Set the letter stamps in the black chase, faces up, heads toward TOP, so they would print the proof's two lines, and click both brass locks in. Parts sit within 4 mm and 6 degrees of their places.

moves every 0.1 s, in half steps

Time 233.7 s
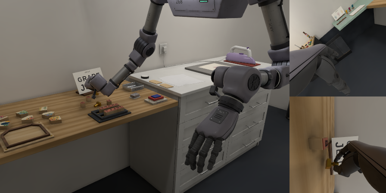C520 R427625617525559577411482543001t513536623i521559625m505545562r488542556l472540551e502552581 L541595393500600500580500560096t515512623i526395624m505394625r484394622l460398603e625551456

R498512494
R497508490
R497506485500500500500
R495508484t509525489r500501500l500501500
R497510485
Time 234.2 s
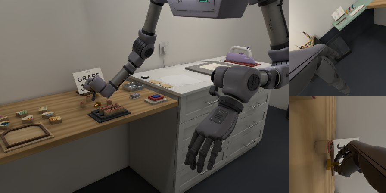C520 R426627615525558577411481542000t512537623i521559625m505545562r488542556l472540551e500553577 L541595393500600500580500560096t515512623i526395624m505394625r484394622l460398603e625551456

R500508490
hold
hold
Rt511524489i498473486
Rt509519493i499479491
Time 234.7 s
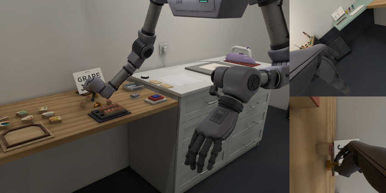C520 R426627614525559577411481542000t512537623i521559625m505545562r488543556l472541551e500553576 L541595393500600500580500560096t515512623i526395624m505394625r484394622l460398603e625551456

Rt503506498i499493497
R502504499t499500500i500501500
hold
R503502500t500499500i500501500
hold
